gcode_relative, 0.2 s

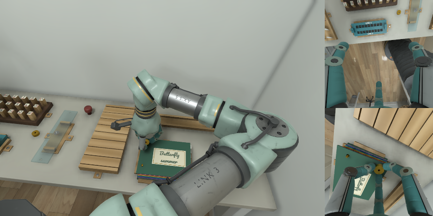R 358 -406 68, 0 0 -100, 87 -49 0, 22, tips 0 -18 147, 17 10 147, -17 10 146. L 483 165 328, 0 0 -100, 0 -100 0, 142, tips 0 82 147, 71 -41 147, -71 -41 147. Base. Camera 13 -316 595, 65 -26 -71, -32 -94 5

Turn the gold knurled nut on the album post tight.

T1 G91 G1 X0.2 Y0.2 Z-0.2 A0.1 B0.1 C-3.8 S6.8
T1 M100 (thumb) 0.0 -1.2 -0.4
T1 M100 (index) 1.3 0.6 -0.4
T1 M100 (middle) 1.0 -0.6 0.0
